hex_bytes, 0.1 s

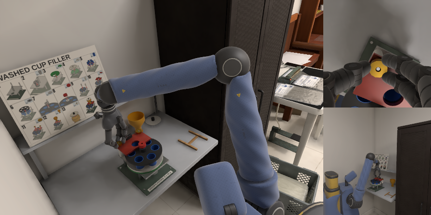R -271 666 770, 1 100 0, 39 0 92, 16, tips 0 -21 177, 15 16 178, -15 19 178. Base. Camera 838, -5 54 84, 100 10 0

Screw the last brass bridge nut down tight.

80280580180580AAB3FDF800800800800800800800800800800800800
